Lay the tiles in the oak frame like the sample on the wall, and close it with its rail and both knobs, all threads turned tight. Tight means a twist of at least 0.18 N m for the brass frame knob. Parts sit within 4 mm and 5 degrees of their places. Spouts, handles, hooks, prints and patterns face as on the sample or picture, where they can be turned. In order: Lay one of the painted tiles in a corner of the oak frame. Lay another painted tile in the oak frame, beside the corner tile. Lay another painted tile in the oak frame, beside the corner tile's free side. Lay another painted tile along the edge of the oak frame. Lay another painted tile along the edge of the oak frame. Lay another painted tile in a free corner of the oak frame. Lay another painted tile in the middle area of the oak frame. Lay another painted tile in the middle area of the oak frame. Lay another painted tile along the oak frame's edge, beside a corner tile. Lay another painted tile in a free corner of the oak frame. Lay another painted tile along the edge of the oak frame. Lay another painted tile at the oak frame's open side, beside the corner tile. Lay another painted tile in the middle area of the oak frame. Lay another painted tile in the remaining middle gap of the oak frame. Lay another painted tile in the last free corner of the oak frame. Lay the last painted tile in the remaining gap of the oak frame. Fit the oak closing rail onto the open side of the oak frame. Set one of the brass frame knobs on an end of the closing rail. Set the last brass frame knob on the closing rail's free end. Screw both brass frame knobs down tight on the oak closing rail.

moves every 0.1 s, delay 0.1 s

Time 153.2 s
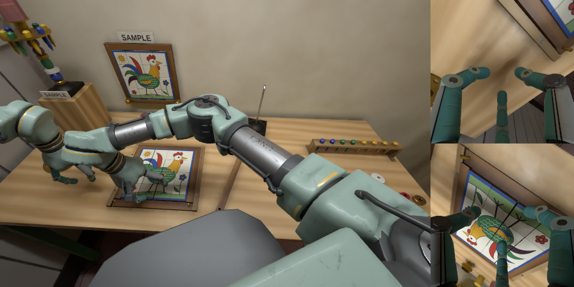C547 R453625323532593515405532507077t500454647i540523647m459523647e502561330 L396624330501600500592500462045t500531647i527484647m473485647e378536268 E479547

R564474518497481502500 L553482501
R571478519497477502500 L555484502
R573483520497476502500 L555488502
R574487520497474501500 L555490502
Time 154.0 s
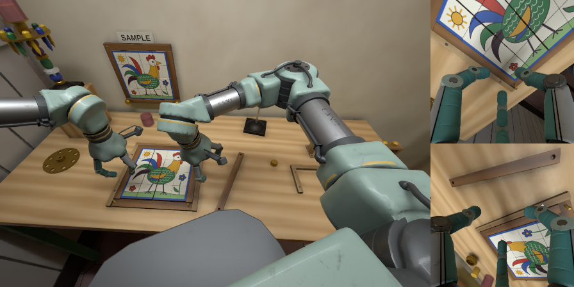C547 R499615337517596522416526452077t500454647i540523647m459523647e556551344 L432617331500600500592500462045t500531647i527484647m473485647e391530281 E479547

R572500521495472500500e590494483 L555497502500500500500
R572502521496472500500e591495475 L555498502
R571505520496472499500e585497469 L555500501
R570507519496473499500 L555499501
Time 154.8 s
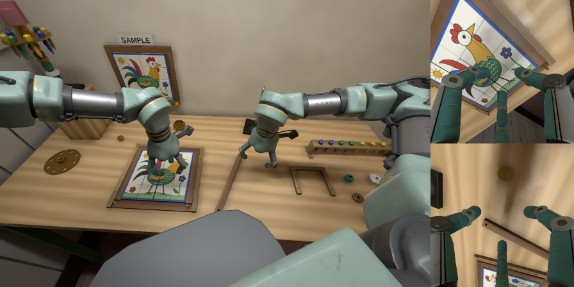C547 R546624351505598519462519410077t500454647i540523647m459523647e610553322 L469619333500600500592500462045t500531647i527484647m473485647e415532297 E479547

R548525512498484498500 L553504501
R535519509499488499500 L553506501
R520510504 L553509501
L552512501
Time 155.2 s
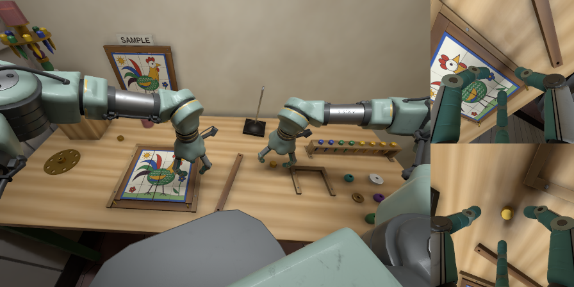C547 R560631355503599517477517404077t500454647i540523647m459523647e618555314 L487621334500600500592500462045t500531647i527484647m473485647e430535302 E479547

L551515501
L549518501
L546519500
L540518500
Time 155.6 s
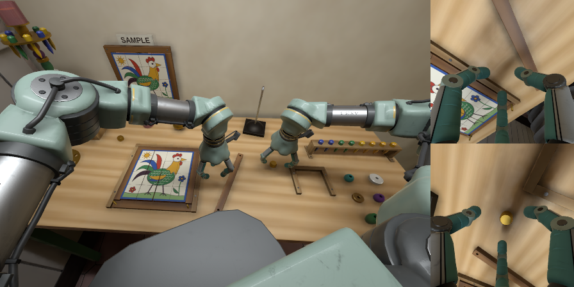C547 R560632355504598517477517404077t500454647i540523647m459523647e618555313 L505627335500600500592500462046t500531647i527484647m473485647e446542305 E479547

L532514500
R499498499 L522510500
L512505499
L505502499
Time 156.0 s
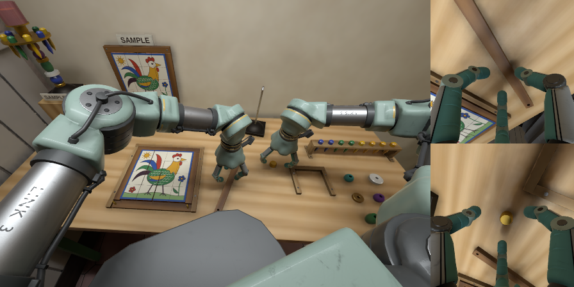C547 R560632355503598517477517404077t500454647i540523647m459523647e618555313 L514632335500600500592500462046t500531647i527484647m473485647e455546305 E479547

hold
hold
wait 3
L498498498
R498498498
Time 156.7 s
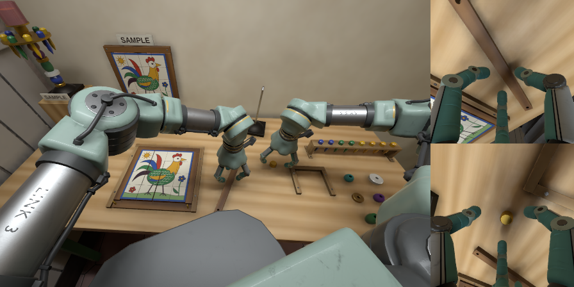C547 R560632355504598517477517404077t500454647i540523647m459523647e618555313 L514632335500600500592500462046t500531647i527484647m473485647e455547305 E479547

hold
hold
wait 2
Re500506500 L498506499
L498513499
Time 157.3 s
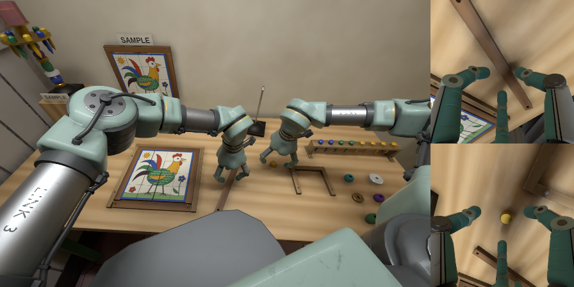C547 R560632354504598517477517404077t500454647i540523647m459523647e618555314 L514632335500600500592500462046t500531647i527484647m473485647e455547305 E479547

L498519499
L499516499
L500513499
L500509499
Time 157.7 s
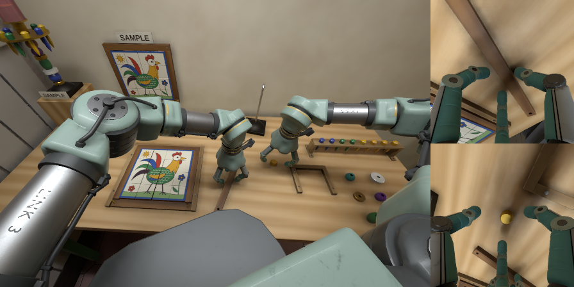C547 R560630354504598517477517404077t500454647i540523647m459523647e618554313 L514636335500600500592500462046t500531647i527484647m473485647e455550305 E479547

hold
L499501498
L499499498
hold
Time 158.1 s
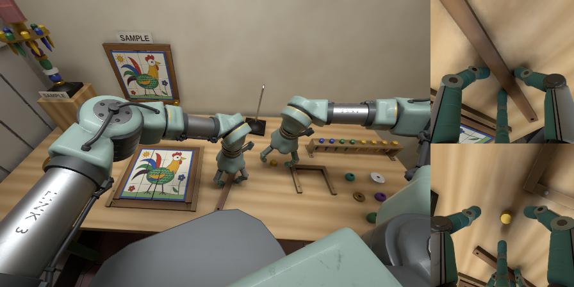C547 R560630354504598517477517404077t500454647i540523647m459523647e618555313 L514638335500600500592500462046t500531647i527484647m473485647e456551305 E479547

hold
R499499499500499499500t500505500i497498500m504498500 L500499499t500495500i497502500m503502500
Rt500512500i490494500m510494500 Lt500487500i490506500m510506500
Rt500512500i490494500m510494500 Li490506500m510506500
Rt500513500i490494500m511494500 Lt500497500i495503500m505503500
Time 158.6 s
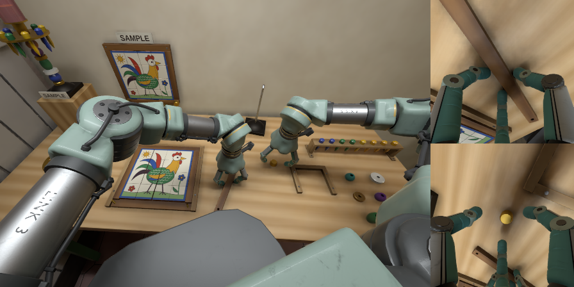C547 R560630355504598517478517404065t500461647i535521647m464520647e618555314 L514638335500600500592500462034t500524647i522487647m478487647e456551305 E479547

Rt500506500m506497500 L499498498t500498498i497502498m503502498
Rt500505500i496497500m505498500 L499496498t500493495i493506495m507506495
Ri499499500m501499500 L497487498500501500500t500488494i489508493m511508493
Rt500506498i495497498m505497498 L493476496500504500500i491507495m509507495
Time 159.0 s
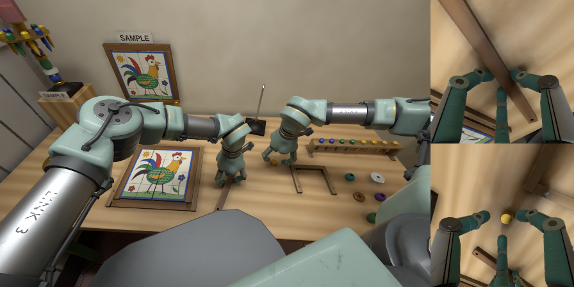C547 R560630355504598517478517404046t500470647i528516647m472516647e618555314 L514638335500600500592500462026t500523646i517489645m483489645e456550305 E479547

Rt500501500i497499500m502498500 L478464491500513500500t500487495i492508496m508508496
Rt500504499i495497499m505497499 L462459483499523500500i492507496m508507496
Rt500498501i500500501m500500501 L444461477499532499500
L433470473499537499500
